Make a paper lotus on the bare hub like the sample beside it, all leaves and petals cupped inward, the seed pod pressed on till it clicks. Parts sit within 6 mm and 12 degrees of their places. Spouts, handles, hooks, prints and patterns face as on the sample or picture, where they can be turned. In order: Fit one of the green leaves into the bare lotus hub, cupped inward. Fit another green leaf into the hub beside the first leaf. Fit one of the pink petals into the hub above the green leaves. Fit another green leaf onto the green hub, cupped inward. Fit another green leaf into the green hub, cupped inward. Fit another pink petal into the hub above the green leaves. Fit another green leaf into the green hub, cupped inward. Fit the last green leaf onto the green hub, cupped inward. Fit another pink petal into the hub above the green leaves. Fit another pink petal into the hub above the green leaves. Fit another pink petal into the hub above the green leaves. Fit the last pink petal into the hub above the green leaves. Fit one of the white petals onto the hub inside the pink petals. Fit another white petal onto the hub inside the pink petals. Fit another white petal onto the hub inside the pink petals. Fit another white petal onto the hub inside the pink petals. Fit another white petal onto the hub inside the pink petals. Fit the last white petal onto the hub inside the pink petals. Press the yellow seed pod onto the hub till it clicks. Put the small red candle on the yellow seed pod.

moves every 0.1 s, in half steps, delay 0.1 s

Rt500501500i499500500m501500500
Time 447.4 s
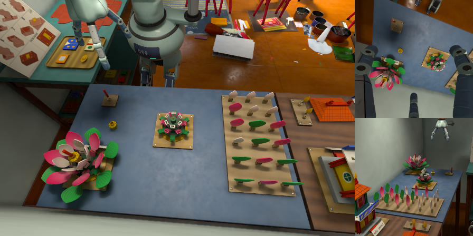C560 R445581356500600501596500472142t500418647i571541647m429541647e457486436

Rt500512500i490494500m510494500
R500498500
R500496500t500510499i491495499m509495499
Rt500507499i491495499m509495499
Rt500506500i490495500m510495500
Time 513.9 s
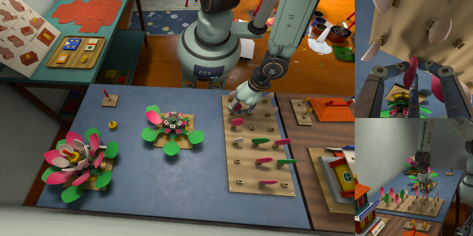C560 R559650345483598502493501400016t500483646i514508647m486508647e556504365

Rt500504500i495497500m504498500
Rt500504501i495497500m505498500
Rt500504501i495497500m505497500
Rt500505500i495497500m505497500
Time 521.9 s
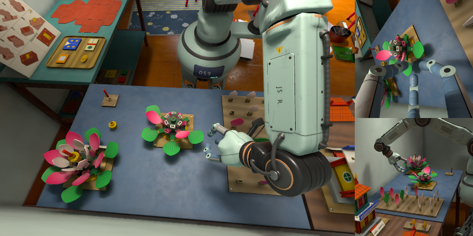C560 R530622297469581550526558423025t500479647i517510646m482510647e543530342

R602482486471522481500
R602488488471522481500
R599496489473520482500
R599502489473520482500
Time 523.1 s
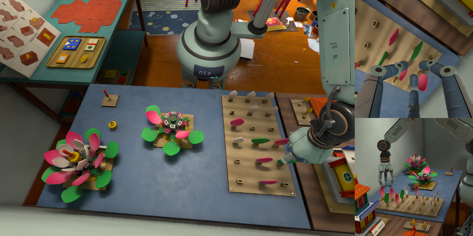C560 R590635288515599501494502400025t500479647i517510646m482510647e558519351

R519574496495504496500
R512564499
R508548501
R506536501
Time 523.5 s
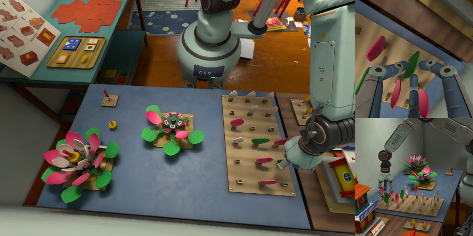C560 R593649288517599499492501400025t500479647i517510646m482510647e560526347

R503520499
R501508498
R500502500
hold
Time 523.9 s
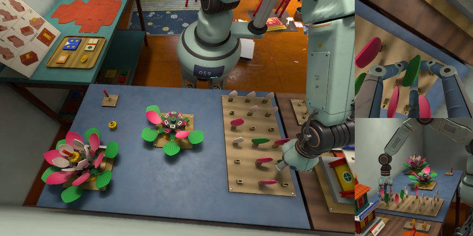C560 R594651288517598499492500400025t500479647i517510646m482510647e561528346

hold
Rt500505500i496498500m505497500
R501500503
Rt500505500i496497500m505497500
R501500503t500505500i496497500m505497500
R500500504t500505500i496497500m505497500
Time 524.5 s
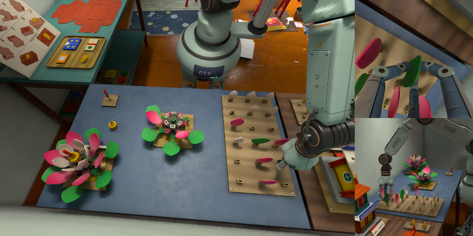C560 R594651288517598499492500400015t500485647i514508647m487508647e561528346

Rt500505500i495498500m505497500
Rt500505500i495498500m505497500
R501500503t500505500i495497500m505497500
R501490503t500500499i495497500m501499499
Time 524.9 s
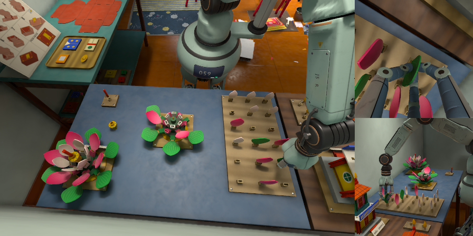C560 R594651289517598499492500400004t500490647i509506647m492505648e561527346

R499480502t500504498i496497498m505496497
R497464501502498501500t500507496i493495495m508494494
R492454503t500511494i491494492m512492492
R483454510504490506500t500510495i491494493
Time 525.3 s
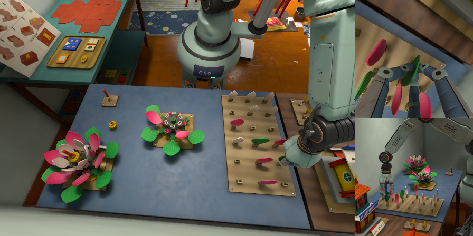C560 R593644289517599500493501400000t500490647i506504646m494504647e560523349

R472456518508482512500i492494494m510493493
R467462520511476516500i491494494
R464470521512474516500t500509496m509492494
R463476523513472519500
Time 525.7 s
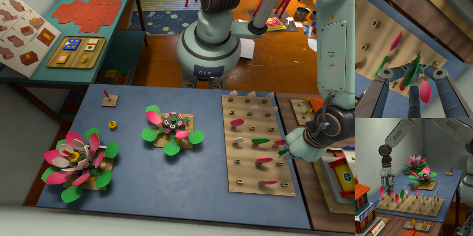C560 R586636294506599509509508401000t500491646i506505646m494504646e559519352

R465478524514470522500
R464482526514470522500
R462486527514470522500
R461488529513470519500
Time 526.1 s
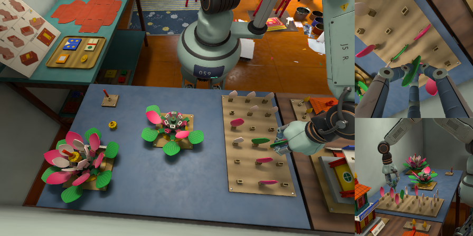C560 R579632299491598517526519405000t500491647i506505646m494504646e559518353

R463490529513470519500
R463492529513472521500
R463494529513472521500
R462496531514470522500
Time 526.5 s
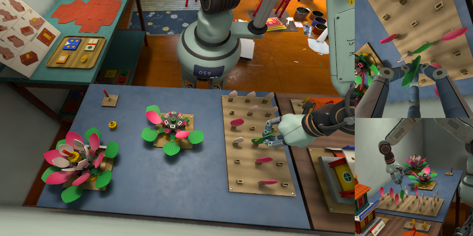C560 R570630305473594522542532415000t500491647i506505646m494504646e561517354

R462498531514470522500
R462500531513470521500
R462502531513472519500
R462504531513472519500t500509495m508492494
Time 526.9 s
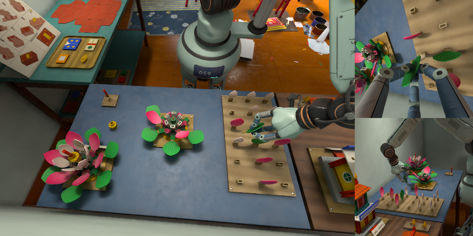C560 R561629312454586523554547430000t500491647i506505646m494504646e563516355

R462508531513470521500
R463508534513470521500
R465510535515472520500
R464512532515470520500
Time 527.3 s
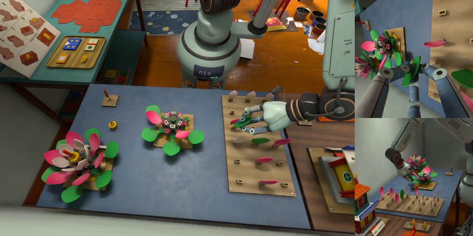C560 R551631320436574518560564451000t500491646i506505646m494504646e565516356

R465514530513470521500
R464514532513470521500
R465516535513472519500
R465518535513472519500
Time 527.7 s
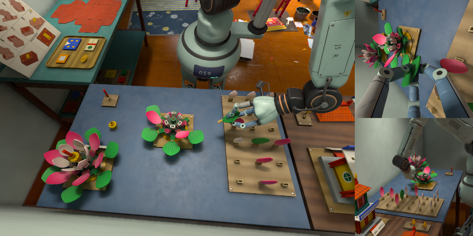C560 R544633326424564511559575469000t500491646i506505646m494504646e568518356

R464520532513470521500m507491494
R466522531513470521500
R466524533513472521500
R466524531513472519500
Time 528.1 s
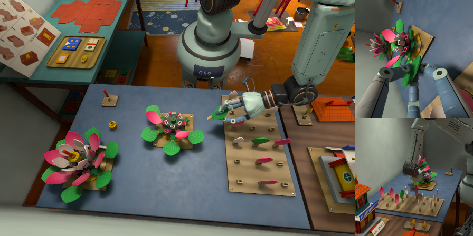C560 R536637333414551498551585489000t500491646i506504646m494504646e572523354

R466526531513470519500
R468528532513470519500
R469530530512474518500
R467532529509480515500
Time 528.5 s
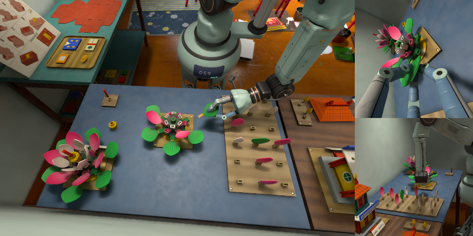C560 R528643340409538482537592510000t500491646i506504646m494504646e578532350

R469532526507486510500
R476526514504492506500
R482518505i491493494m507492495
R491508500
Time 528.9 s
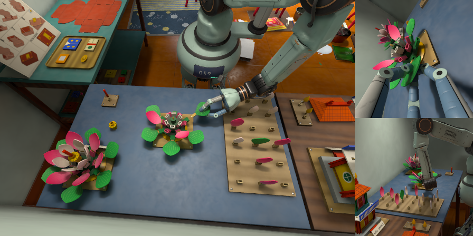C560 R523648343409534476531594515000t500491646i506504646m494504646e579541346

hold
hold
hold
R495502498505496498500
R489504495508492497500
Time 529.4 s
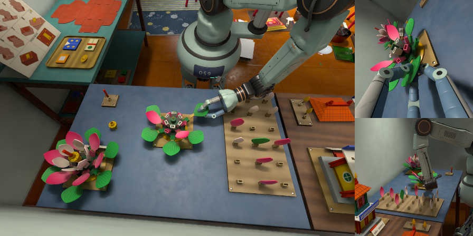C560 R522649343409534476531594516000t500491646i506504646m494504646e578541346

R487506494505494498500
R487506494503496499500
R487506494
R487508494m506492496
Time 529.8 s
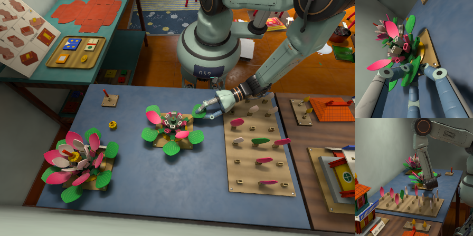C560 R519650342411536474532593520000t500491647i506504646m494504646e575541344

R487508494
R487508494
R491504496
hold
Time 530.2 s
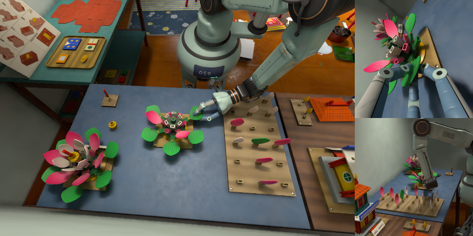C560 R516652340411537474532593520000t500491647i506504646m494504647e573543342

hold
hold
hold
Rt500508496i494494495m504494496
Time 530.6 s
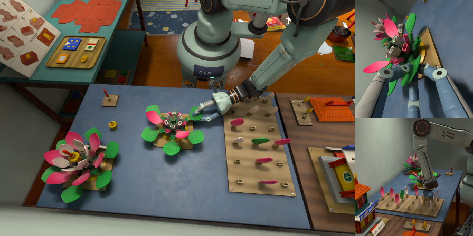C560 R516652340411537474532593520000t500491647i506504646m494504647e573543343

Rt500503499i498498499m502498499
Rt500499500i501501500m499501500
Rt500497500i503502500m497501500
Rt500495500i504502500m495502500
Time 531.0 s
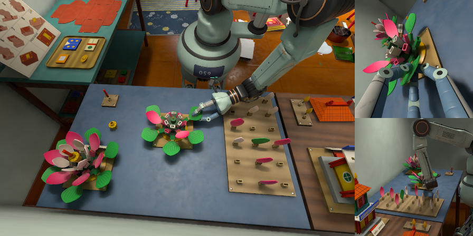C560 R516652340411537474532593520004t500488647i507505646m492505647e573543343

Rt500486499i512506500m485508499
Rt500488500i512506501m488507500
Rt500493500
hold
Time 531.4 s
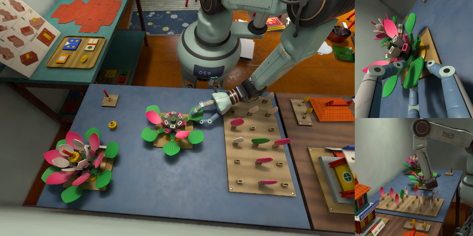C560 R516652340411537474532593520031t500476647i519512646m480512647e573543342

hold
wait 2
R500502500
R502504501
R502506501
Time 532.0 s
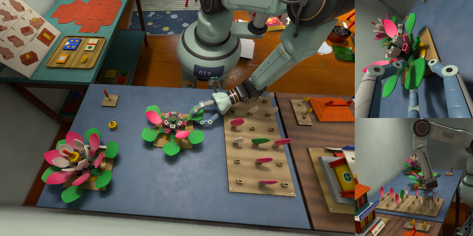C560 R516652340411537474532593520032t500476647i520512647m479512647e573543342

R504508502
R505508502
R512500503
R521492507
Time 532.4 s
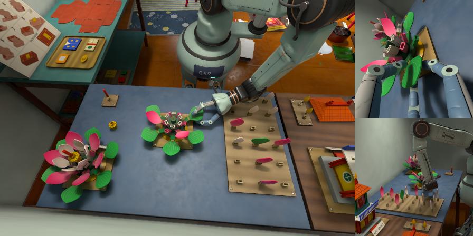C560 R518653341411536474532593520032t500476647i520512647m479512647e575544343

R535486511
R544480513500502500500
R557472514498504499500
R563468515495508498500
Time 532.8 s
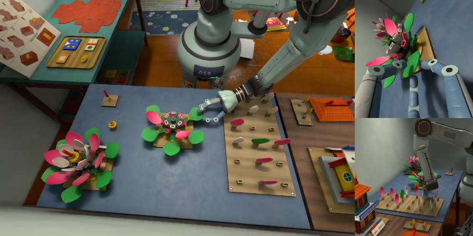C560 R525650343410537474532593520032t500476647i520512647m479512647e582539349

R558468513488516492500
R548470506483522488500
R540470498480526487500
R536468494477528488500
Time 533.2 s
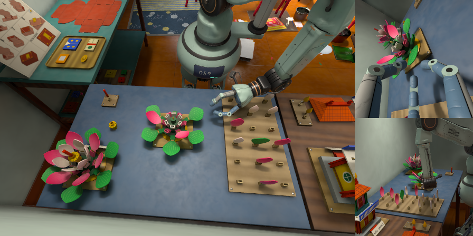C560 R537643345410540482540592506032t500476647i520512647m479512647e585530356

R536468488477530488500
R533470484479528488500
R533470480478528486500
R532474477478528486500
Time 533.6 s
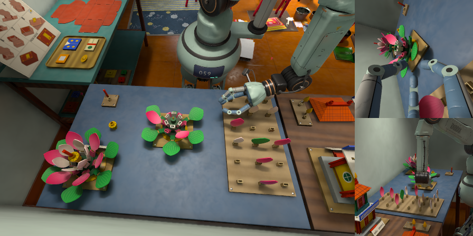C560 R545636343412546493547586481032t500476647i520512647m479512647e581522360

R534476473479528488500
R533478471479528488500
R534478469477528488500
R534480469477528488500
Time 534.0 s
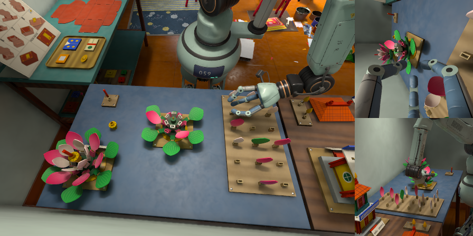C560 R553631337416555503548577458032t500476647i520512647m479512647e578518361

R532484468477526488500
R533486466476528489500
R533488466476528489500
R534492467477526488500
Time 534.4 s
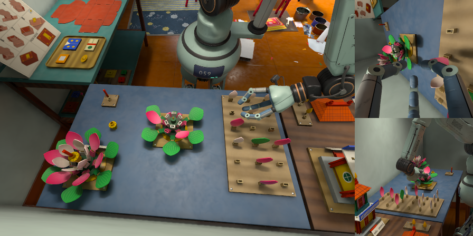C560 R561628330424564511542561433032t500476647i520512647m479512647e576517361

R533494466477526488500
R533496466476526489500
R533500466476526489500
R534502467474526489500
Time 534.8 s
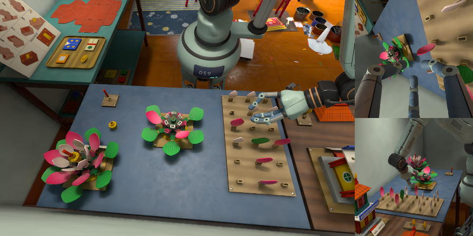C560 R568627323430571513533547418032t500476647i520512647m479512647e575518360

R533504466474526489500
R532506468476526489500
R532510468474526489500
R532514468474526489500
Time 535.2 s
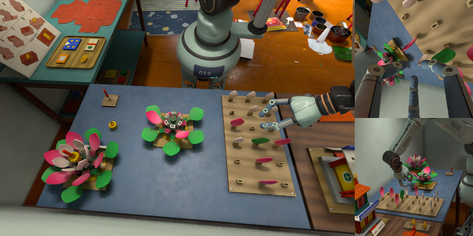C560 R575629316439578512518528406032t500476647i520512647m479512647e575519358

R529520469474526489500
R526526472474526489500
R520534474475522491500
R513540480479518493500
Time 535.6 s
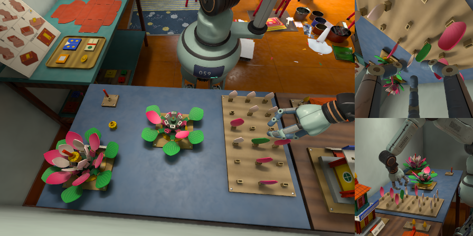C560 R581634310447585508500509400032t500476647i520512647m479512647e576523356

R499548487487512494500
R483552495495506498500
R474550499
R475546502498500499500
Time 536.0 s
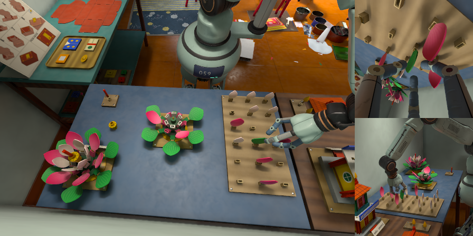C560 R580644307450586505492501400032t500476647i520512647m479512647e576528352

R479536502
R486524502
R493512501
hold
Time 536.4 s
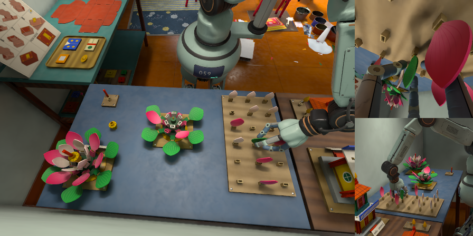C560 R576651308450586504492501400032t500476647i520512647m479512647e576530350

hold
Rt500506500i496497500m504498500
hold
R499500502t500506500i496497500m504497500
Rt500506500i495497500m505497500
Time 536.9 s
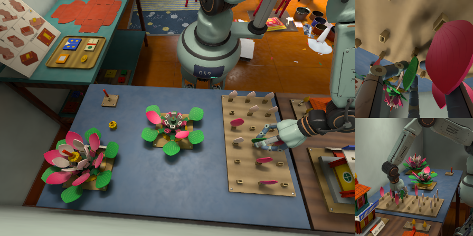C560 R576651308450586504492501400022t500482647i517510647m483510647e576530351

Rt500506500i495498500
Rt500506500i495497500m505497500
Rt500506500i495497500m505497500
Rt500506500i495497500m505497500
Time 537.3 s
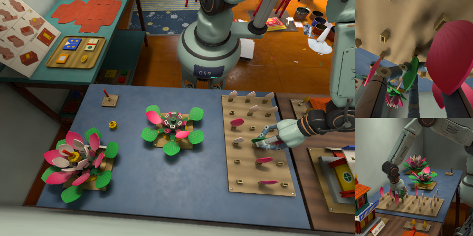C560 R576651308450586504492501400010t500489647i511507647m488507647e576530351

Ri495497500m505497500
Rt500500499m500500499
Rt500505497i496497497m505496497
R500500500t500509495i493495494m508494494
